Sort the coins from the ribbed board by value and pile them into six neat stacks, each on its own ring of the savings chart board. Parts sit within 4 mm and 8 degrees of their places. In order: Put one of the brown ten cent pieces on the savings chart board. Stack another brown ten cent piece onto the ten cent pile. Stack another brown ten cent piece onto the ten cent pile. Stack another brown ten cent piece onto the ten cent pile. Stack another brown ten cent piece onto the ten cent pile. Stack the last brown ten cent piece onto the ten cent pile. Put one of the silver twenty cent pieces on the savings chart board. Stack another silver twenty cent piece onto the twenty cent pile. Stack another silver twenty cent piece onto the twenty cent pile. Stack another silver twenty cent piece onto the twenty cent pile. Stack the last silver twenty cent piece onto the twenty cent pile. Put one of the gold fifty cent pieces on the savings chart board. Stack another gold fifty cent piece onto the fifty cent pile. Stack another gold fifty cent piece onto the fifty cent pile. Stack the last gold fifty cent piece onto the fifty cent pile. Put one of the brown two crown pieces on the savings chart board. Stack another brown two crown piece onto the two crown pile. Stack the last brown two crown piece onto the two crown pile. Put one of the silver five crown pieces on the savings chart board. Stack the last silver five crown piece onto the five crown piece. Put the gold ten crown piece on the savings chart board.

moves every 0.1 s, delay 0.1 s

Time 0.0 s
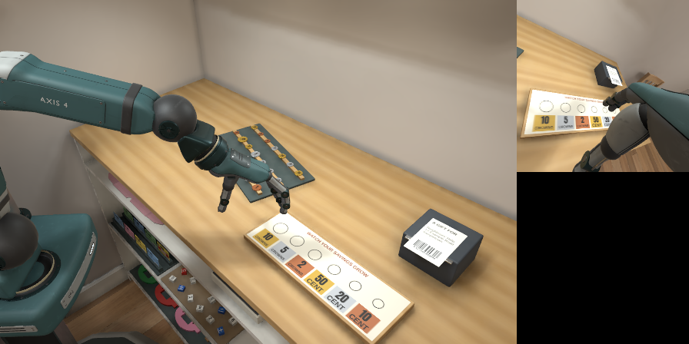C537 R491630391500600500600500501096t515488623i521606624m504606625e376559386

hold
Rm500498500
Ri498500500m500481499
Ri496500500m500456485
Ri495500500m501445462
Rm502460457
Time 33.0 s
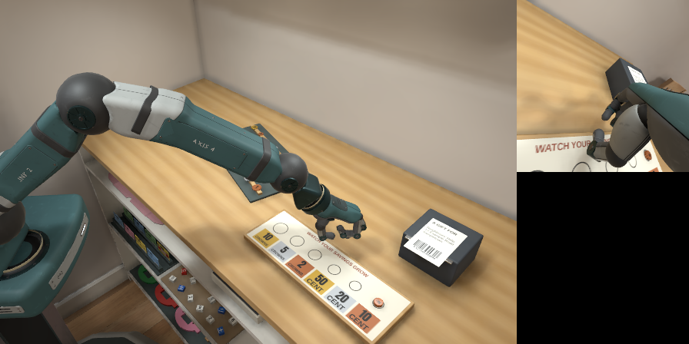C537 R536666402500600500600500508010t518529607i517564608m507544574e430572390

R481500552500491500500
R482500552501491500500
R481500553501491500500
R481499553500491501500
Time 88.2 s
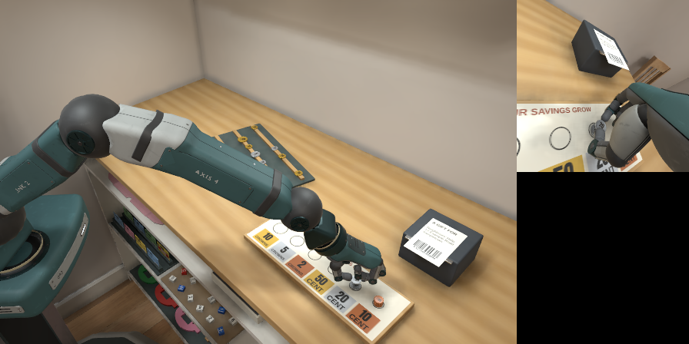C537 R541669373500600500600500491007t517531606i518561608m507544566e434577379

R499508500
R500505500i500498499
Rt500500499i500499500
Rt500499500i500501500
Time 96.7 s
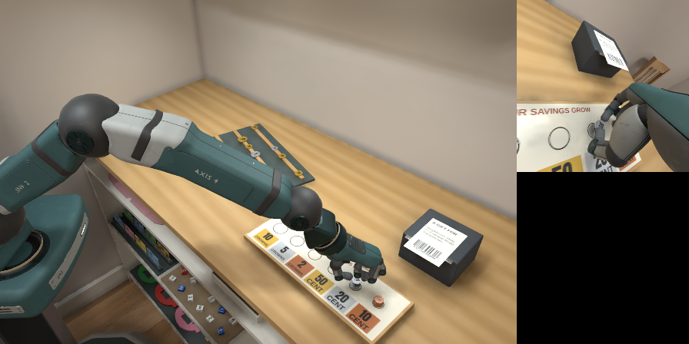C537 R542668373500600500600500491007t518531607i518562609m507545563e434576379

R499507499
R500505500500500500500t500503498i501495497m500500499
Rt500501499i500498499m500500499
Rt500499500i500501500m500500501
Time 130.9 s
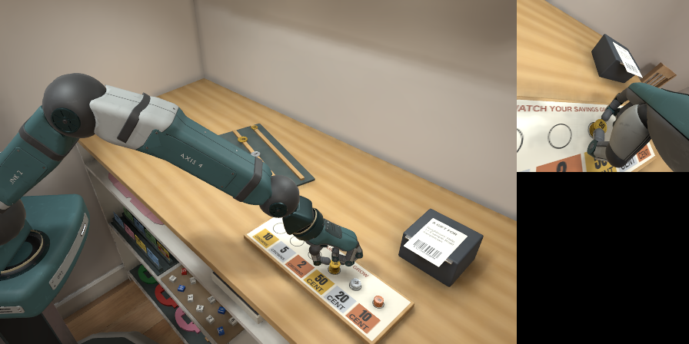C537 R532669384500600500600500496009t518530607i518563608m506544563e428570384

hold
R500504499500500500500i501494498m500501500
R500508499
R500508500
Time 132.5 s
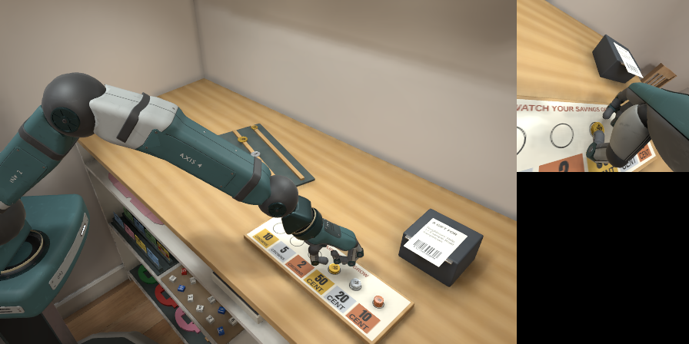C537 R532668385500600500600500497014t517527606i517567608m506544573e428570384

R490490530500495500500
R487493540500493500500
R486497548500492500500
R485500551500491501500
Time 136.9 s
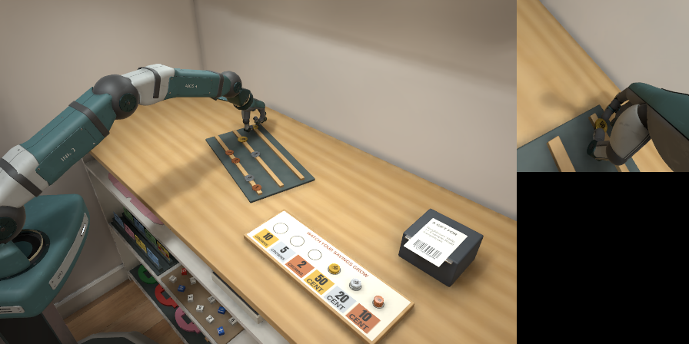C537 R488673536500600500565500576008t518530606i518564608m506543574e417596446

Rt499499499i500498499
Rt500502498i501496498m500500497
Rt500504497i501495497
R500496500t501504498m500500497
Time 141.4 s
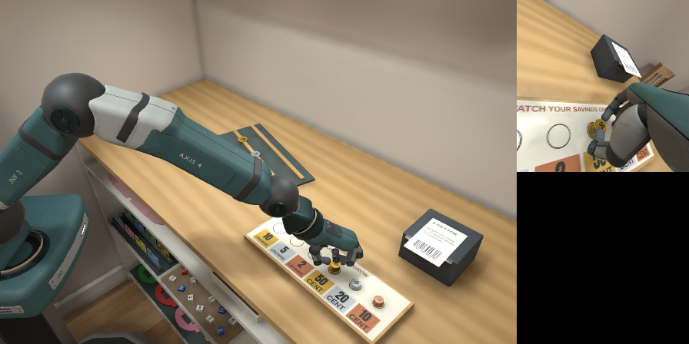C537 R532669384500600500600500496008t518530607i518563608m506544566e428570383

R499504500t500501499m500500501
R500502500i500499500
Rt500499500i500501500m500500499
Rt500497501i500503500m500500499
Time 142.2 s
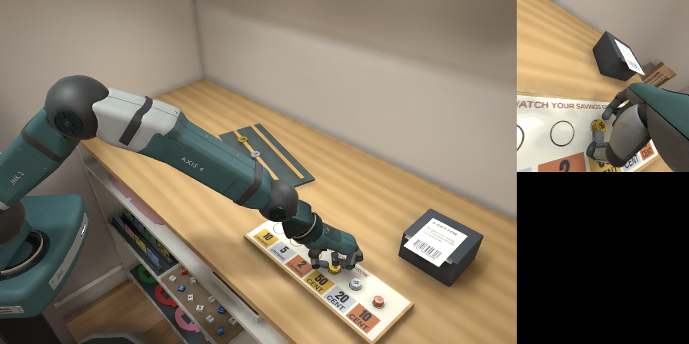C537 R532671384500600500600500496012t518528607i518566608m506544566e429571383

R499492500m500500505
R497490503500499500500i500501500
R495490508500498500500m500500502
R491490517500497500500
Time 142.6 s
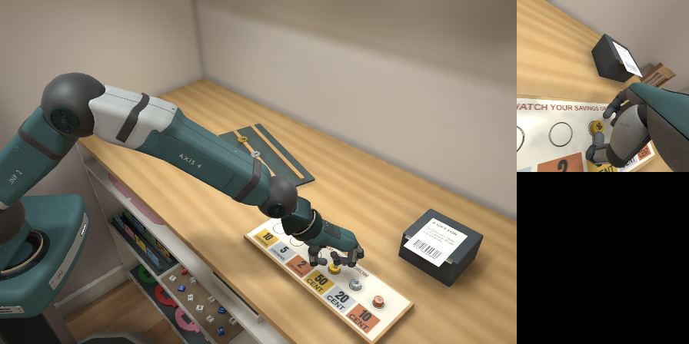C537 R532668384500600500600500497016t517525606i517568608m506544573e428569384

R485491525500496501500
R480494533500494501500
R476498540500493500500
R475500543500492500500
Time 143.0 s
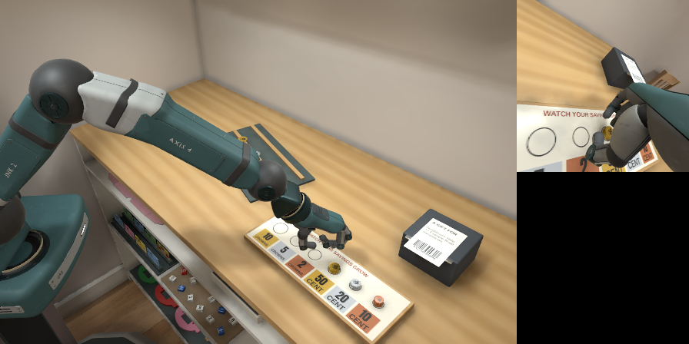C537 R526665394500600500600500503016t517525606i517569608m506544574e423564387

R475500543500492500500
R475500543500492500500
R474500544500491501500
R474500544500491501500
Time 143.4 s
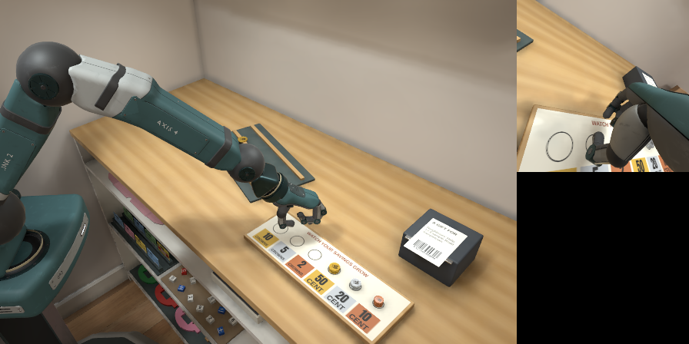C537 R515665412501600500599499515016t517525606i517569608m506544574e417560393

R475500544500491500500
R475500544500491500500
R474501544500491501500
R474503545500491501500
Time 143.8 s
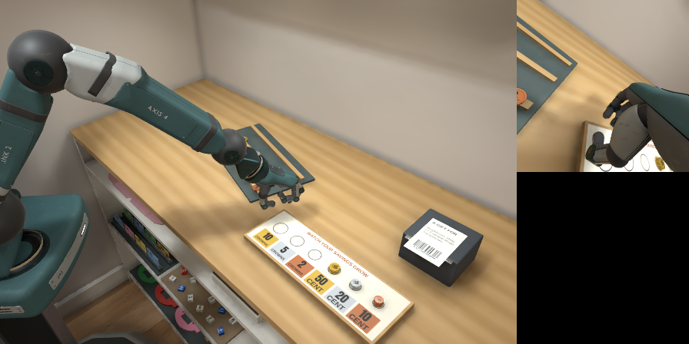C537 R505665430501600500596500529016t517525606i517569608m506544574e412557399

R475506544501491500500
R477508538501492500500
R481508532500493500500
R487507523500495500500
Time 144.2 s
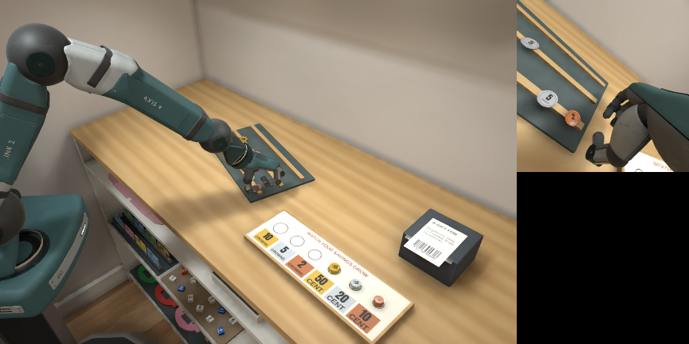C537 R495667448500600500591500541016t517525606i517569608m506544574e409557405

R491507515500497500500
R495504508
hold
hold
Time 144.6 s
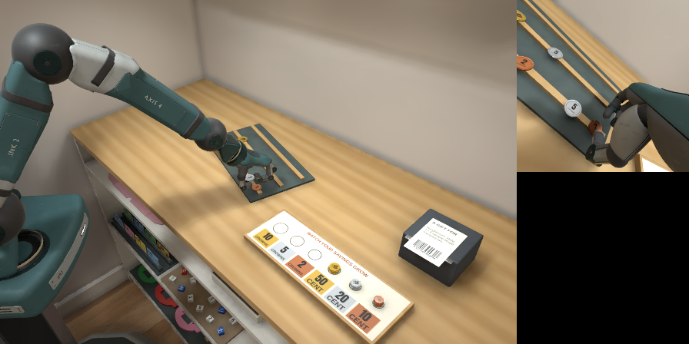C537 R491670455500600500589500546016t517525606i517569608m506544574e409558408

R500500501500500500500
R500501500
R500504500
R500507500
R500508500
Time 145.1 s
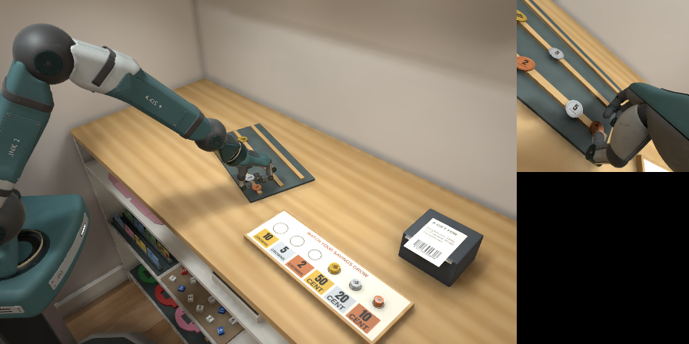C537 R491671455500600500589500546016t517525606i517569608m506544574e409558409

R499506500
hold
R500500500
Rt501505500i501495500
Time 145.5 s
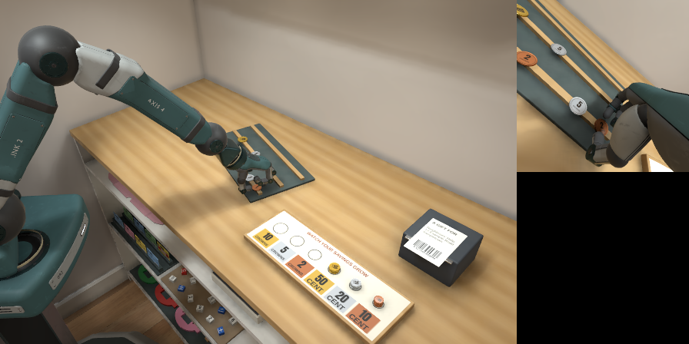C537 R490673455500600500589500546016t517525606i517569608m506544574e411559409

hold
Ri500495500
Rt500502500
Rt500499499i500498499
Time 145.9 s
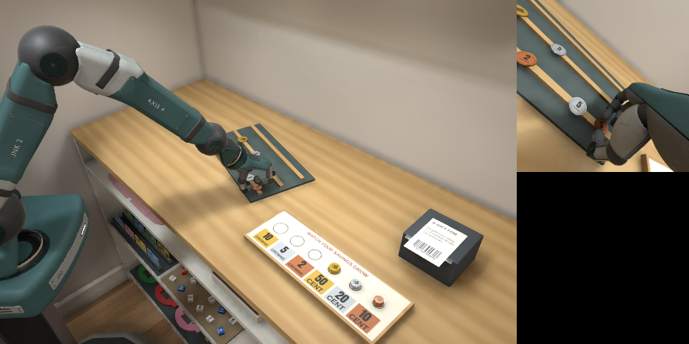C537 R491673455500600500589500546011t517528607i517565608m506544574e411559409

Rt500502498i501496498m500500498
Rt500504498i501495497m500500497
R500496500m500500497
R500492499t500506498i501493498m500500497
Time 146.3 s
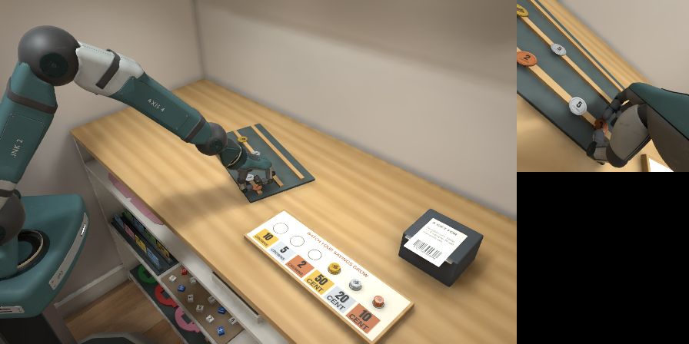C537 R491673455500600500589500546011t517528607i518564608m507544572e411559409

R502488496500501500500m500500497
R504487492500502500500m500500497
R509486484500504500500
R514487475500506500500m500500497
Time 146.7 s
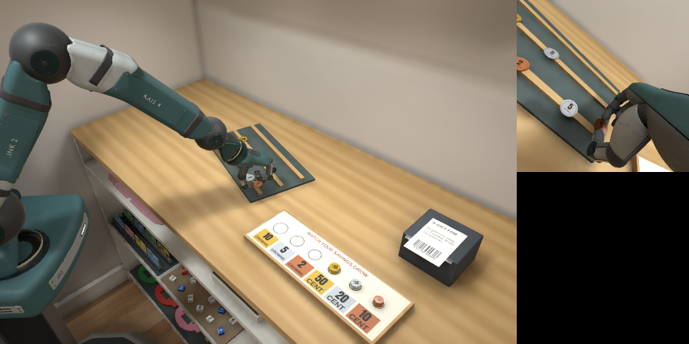C537 R492668453500600500590500544011t517528607i518564608m507544568e409557408

R518492467500507500500
R522497461500508500500m500500497
R524500458500509500500
R524500457500509500500m500501498
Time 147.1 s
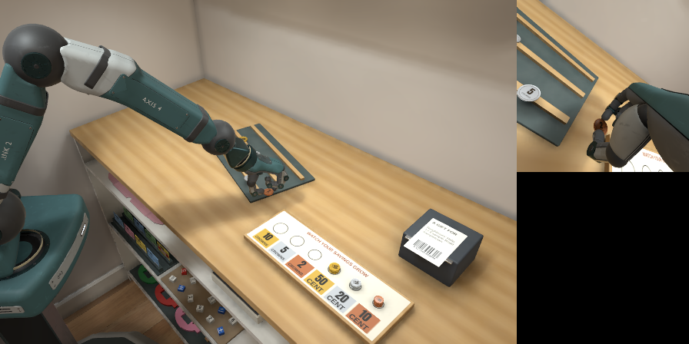C537 R500665438500600500594500534011t517528607i518564608m507544565e409556402

R523500457500509500500
R523500457500509500500
R523500457500509500500
R524500456499508500500
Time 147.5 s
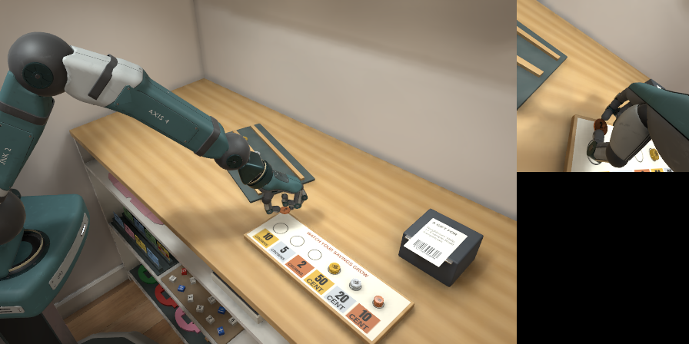C537 R509665421500600500598500520011t517528607i518564608m507545563e414558397

R523503456499508500500
R523506458500508500500
R520508463500507500500
R516507469500506499500
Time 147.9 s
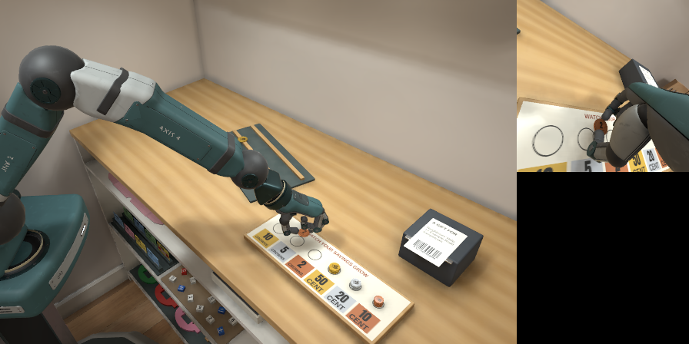C537 R519667403499600500600501508011t517528607i518564608m507545563e419561391

R511507477500504499500
R507507485
R504504492
R501502497500500500500
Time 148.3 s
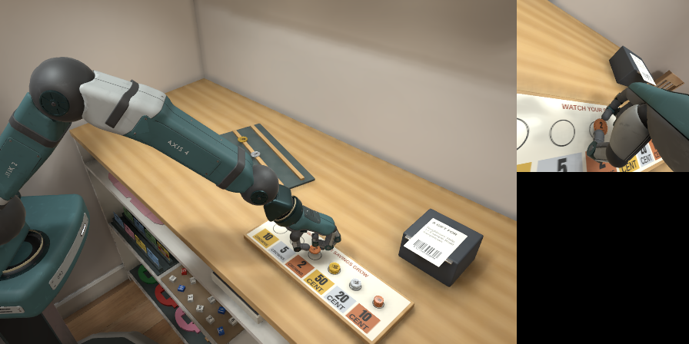C537 R523670395500600500600500504011t517528607i518564608m507545563e424565388

hold
hold
R499504500
R499507500
R500507500
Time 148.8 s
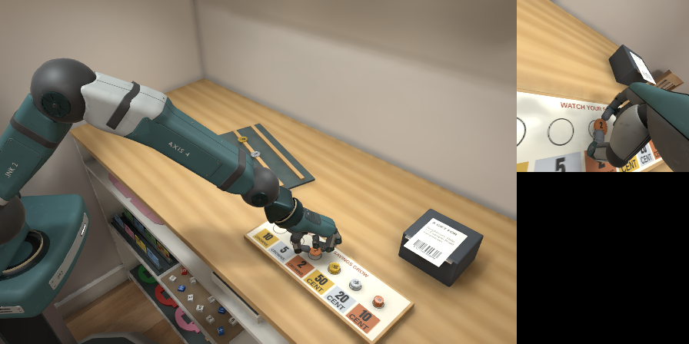C537 R523671395500600500600500503011t517528607i518564608m507545563e424565388

R500504500t500504498i501495498m500500499
R500502500t500501499i500498499m500500499
Rt500499500i500501500m500500501
Rt500497500i500503500m500500501
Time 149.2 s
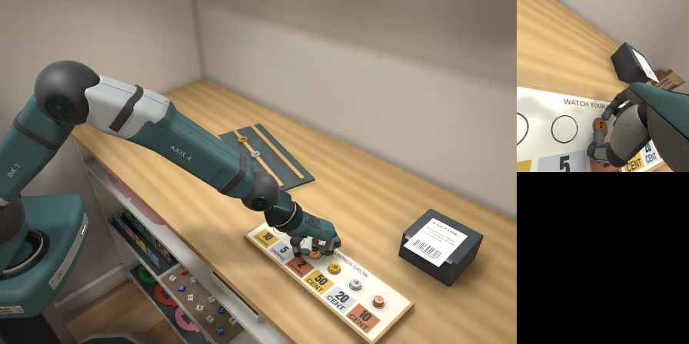C537 R523673395500600500600500503011t517528607i518564608m507545563e425566388

hold
Rt500499500
R500499499t499499500i499503500
R500496499
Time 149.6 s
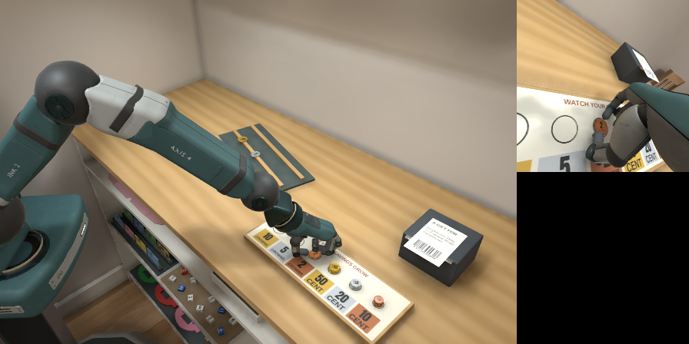C537 R523673395500600500600500503015t517526607i518566608m507545564e425566388

R500492500t500499500i500503500m500499502
R498489504i500501500m500499505
R495487509500499500500m500500506
R490487517500497500500i500499500m500500506
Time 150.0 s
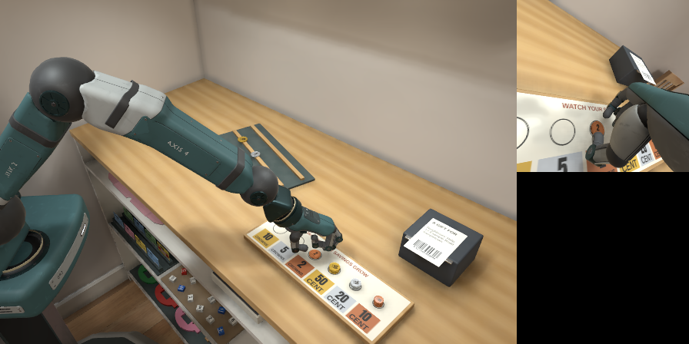C537 R523669396500600500600500504017t517525607i517569608m507544567e423565388

R486487526500495500500t500501499m500500505
R482492535500493500500m500499504
R479497542500492500500
R476500545500491500500
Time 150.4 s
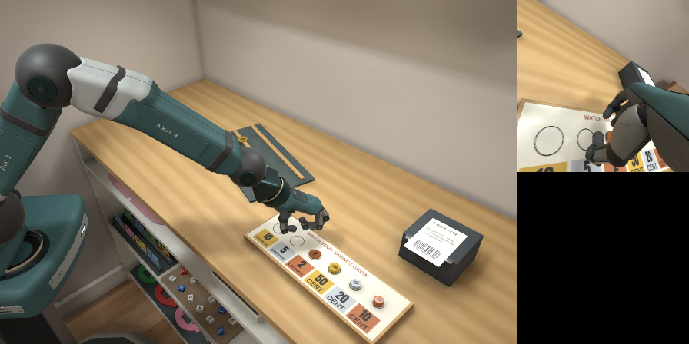C537 R516665408500600500599500512016t517525606i517569608m507543573e418560391

R476500546500491500500
R476500546500491500500
R476500546500490501500
R476500546500490501500
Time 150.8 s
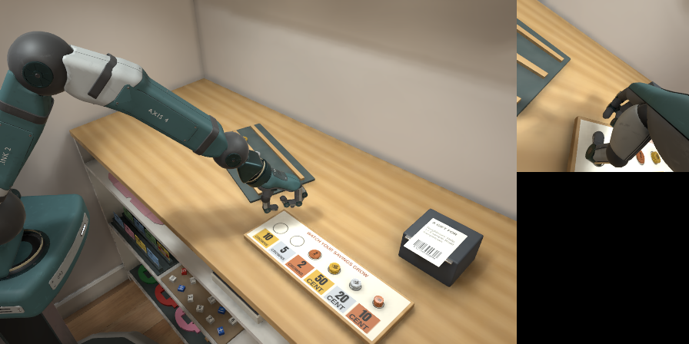C537 R506665427500600500597500526015t517525606i517568608m507543574e413558397

R476500546500491500500
R476500546501491500500
R475500547500490500500
R475500547500490500500
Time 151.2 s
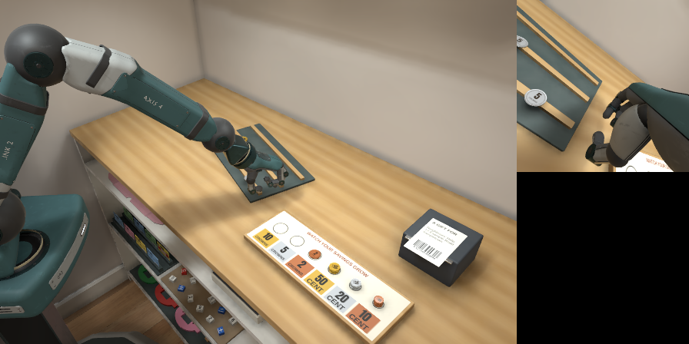C537 R497665446500600500592500540015t517525606i517568608m507543574e409556403

R476500546500490500500
R475500546500490501500
R475501546500491501500
R475503546501491500500
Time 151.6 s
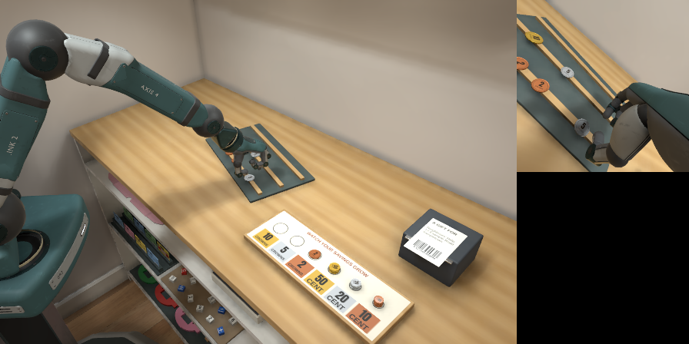C537 R487665465500600499585501553015t517525606i517568608m507543574e406556410

R476506545501491500500
R478507540500492500500
R482508533500493500500
R487507523501495500500
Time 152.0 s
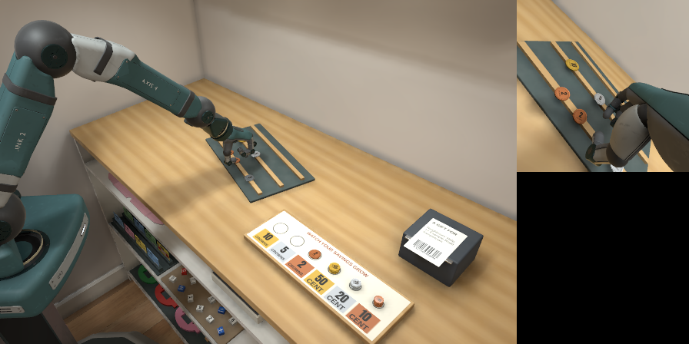C537 R478668483500600499577501564015t517525606i517568608m507543574e405559417

R491507515501497500500
R495504508
hold
hold
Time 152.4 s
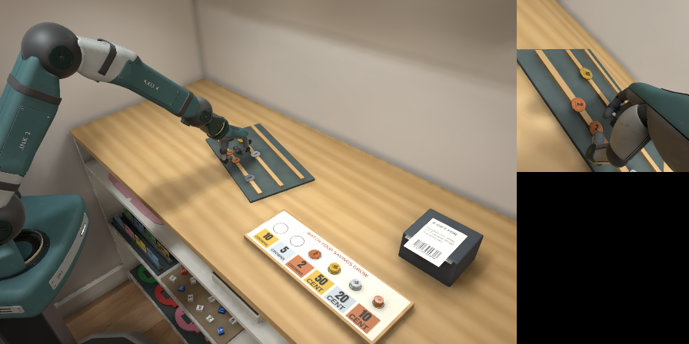C537 R475670488500600500575500567015t517525606i517568608m507543574e405561421

hold
R500504500
R500508500
R500508500
R500505500
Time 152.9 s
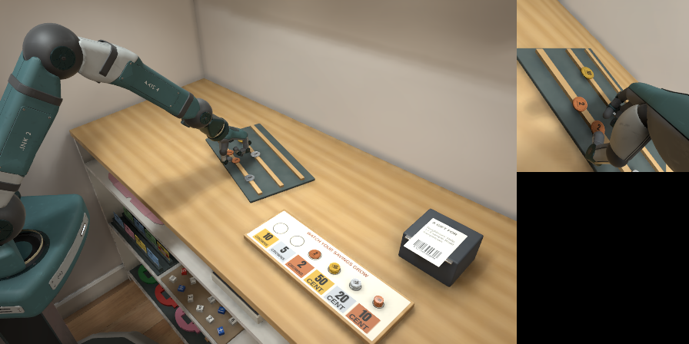C537 R475672488500600500575500567015t517525606i517568608m507543574e406561422

hold
hold
Rt501504500i501495499
hold
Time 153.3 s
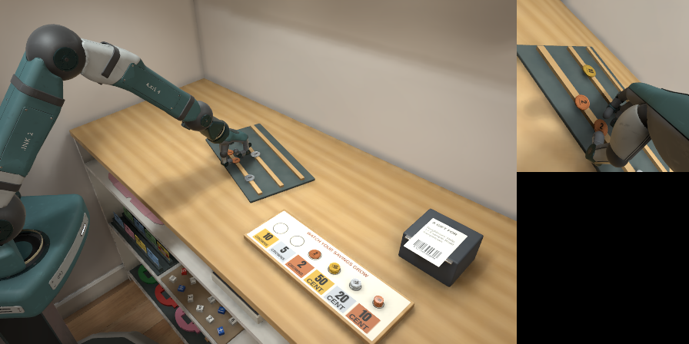C537 R475673488500600500575500567015t517525606i517568608m507543574e406562422

Rt500504500i500495500
Rt500501500
Rt500500499i500498499
Rt500502498i501496497m500500498
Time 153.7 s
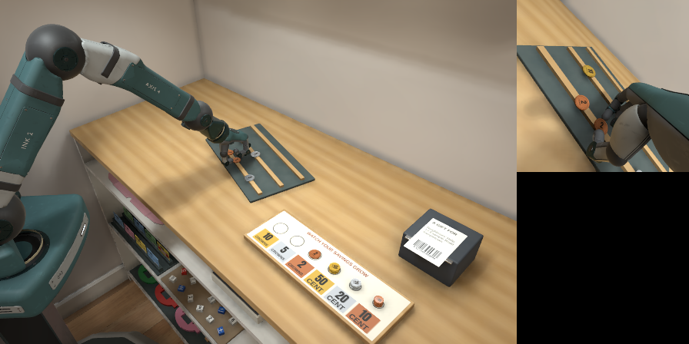C537 R475673488500600500575500567011t517528607i517564608m507543574e406562422

Rt500504498i501495497m500500497
R500496500m500500497
R500492499t500505498i501494498m500500497
R502489496500501500500m500500497
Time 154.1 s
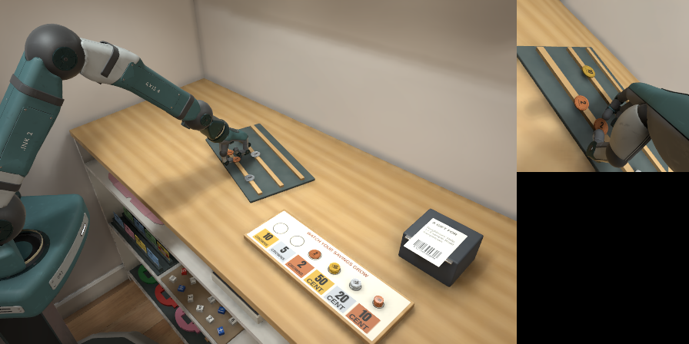C537 R475672488500600500575500567011t518528606i518564607m507543571e406562422

R504487491500502500500m500500497
R509486483500503500500
R514487473500505500500m500500497
R519492464500508500500
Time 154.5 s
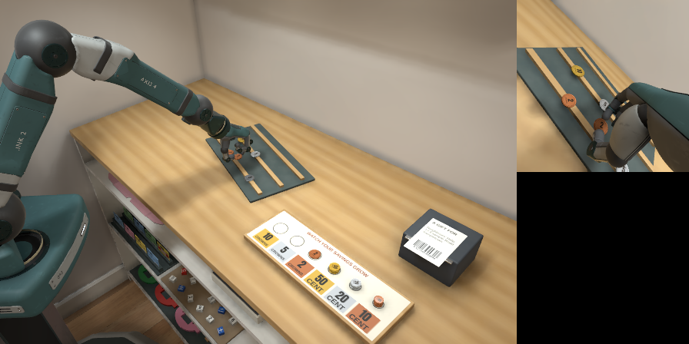C537 R477666483500600500577500564011t518528607i518564608m507543567e404559419

R523497458500509500500m500500497
R525499456500510500500
R525500455499510500500
R525500454499510500500i501493497m500501499
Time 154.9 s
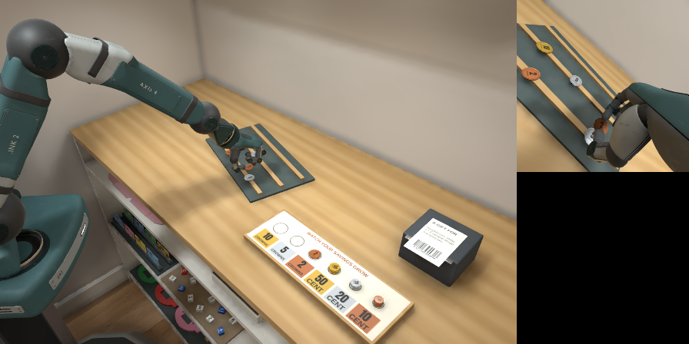C537 R486665466500600501585500552010t518528607i518564608m507543564e406557412

R525500453499510500500
R524500453500510500500
R524500454500510500500
R525500454499510500500
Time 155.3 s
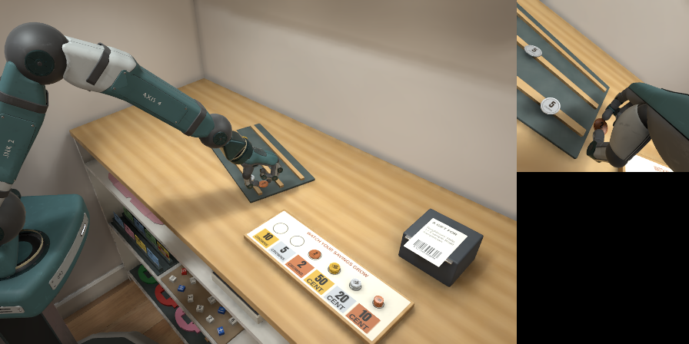C537 R496665446500600500592500539011t518528607i518564608m507544563e408556405

R525500454499509500500
R525500453500509499500
R524500453500510499500
R524500454500509500500
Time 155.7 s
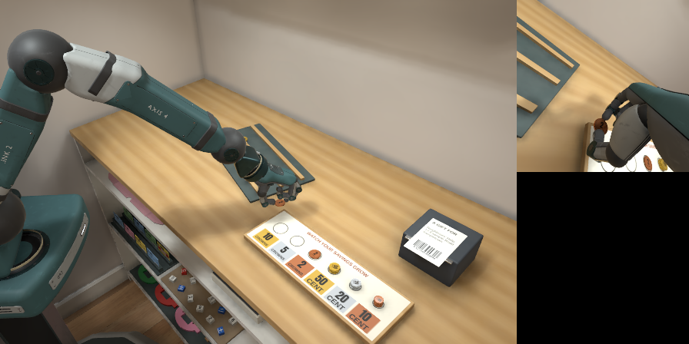C537 R508665425500600500597500523011t518528607i518564608m507544563e413558398

R524500454499509500500
R524503453500509500500
R523505454500509499500
R520506460500507499500
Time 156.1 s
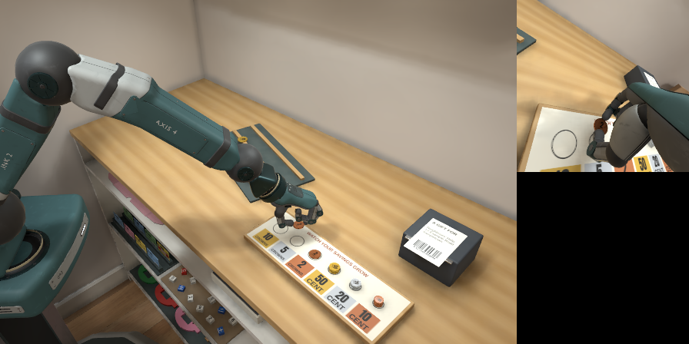C537 R517666408500600500599500512011t518528607i518564608m507544563e417560393

R517506467499506500500
R512507476500504500500
R507507484500503500500
R504503491
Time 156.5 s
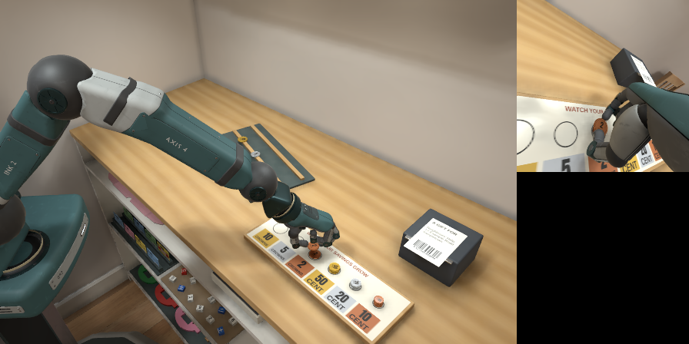C537 R523669396500600500600500504011t518528607i518564608m507544563e423564388

hold
hold
hold
R499504500
R499508500
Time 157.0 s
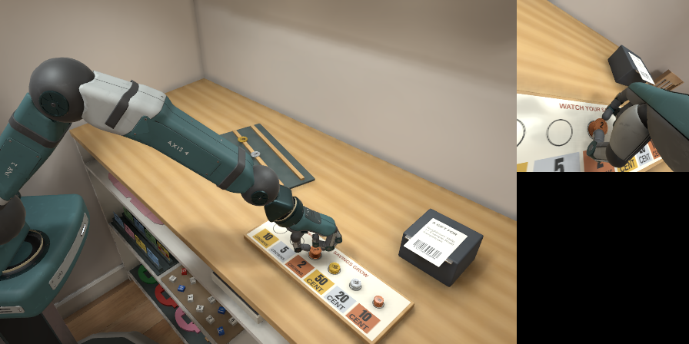C537 R523669394500600500600500503011t518528607i518564608m507544563e423565387

R499508500
R499505500t500504498i501495498m500501499
Rt500501499i500498499m500500499
Rt500499500i500501500m500499500
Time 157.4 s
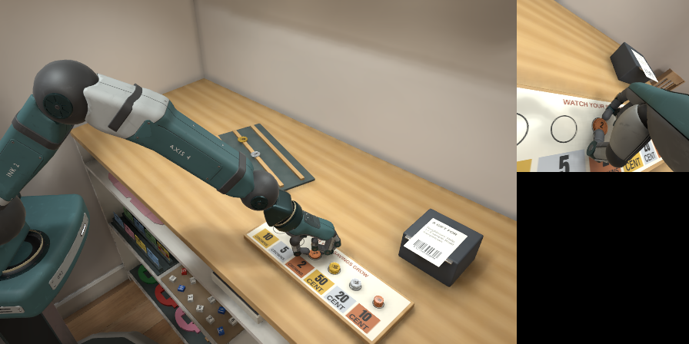C537 R523672394500600500600500503011t518528607i518565608m507545563e425566388

Rt500497500i500502500m500499501
hold
Rt500499500i500502500m500500504
Rt500499500i500502500m500500506
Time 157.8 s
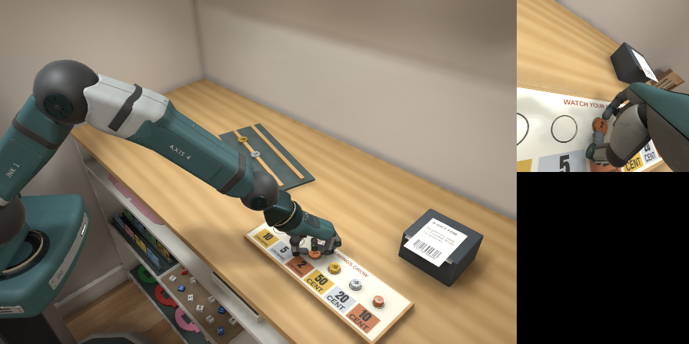C537 R523672394500600500600500503014t518526607i518566608m507544564e425566388

R501496500m500499507
R500492501m500500506
R498489504500499499500m500500504
R495488509500498500500m500501503
